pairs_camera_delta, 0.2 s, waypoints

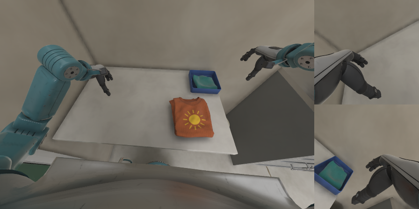R 407 -167 476, 2 31 95, 8 -95 31, 90, tips 15 -6 125, 22 100 125, 4 99 126. L -228 -91 495, 14 53 83, 18 81 -55, 84, tips 15 3 124, 21 -97 126, 4 -96 125. Base. Head 5 56. Camera 1401, 0 -56 -83

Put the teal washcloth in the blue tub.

R: position x=+2 y=+2 z=-3 rotation rx=-0.1 ry=+0.0 rz=+0.0 grip=+1 thumb thumb_x=+0 thumb_y=+0 thumb_z=+0 index index_x=+0 index_y=-1 index_z=+0 middle middle_x=+0 middle_y=+0 middle_z=+0 | L: position x=+2 y=-1 z=-1 rotation rx=+0.2 ry=+0.0 rz=+0.0 grip=+6 thumb thumb_x=+0 thumb_y=+3 thumb_z=+0 index index_x=+0 index_y=-2 index_z=+0 middle middle_x=+0 middle_y=-3 middle_z=+0 | head pan=-0.1 tilt=+0.0
